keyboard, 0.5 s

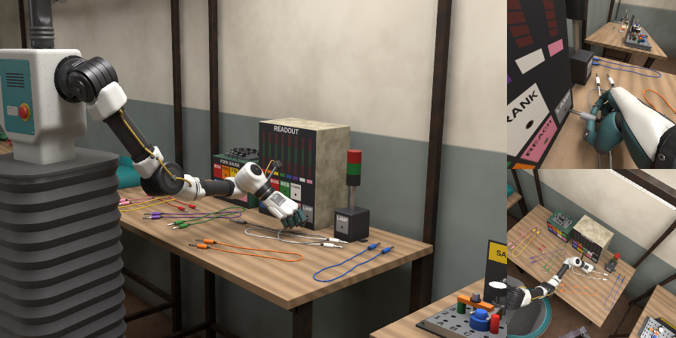R 140 563 1762, 38 87 31, 65 -1 -76, 2, tips 18 35 106, 18 58 107, 6 46 62, -10 44 55, -22 42 50. Base. Camera 1435, 0 21 98, 100 0 0

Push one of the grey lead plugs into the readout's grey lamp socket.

> r7 w4 x2 thumb 0 2 -1 index 1 -3 -2 middle 0 -1 1
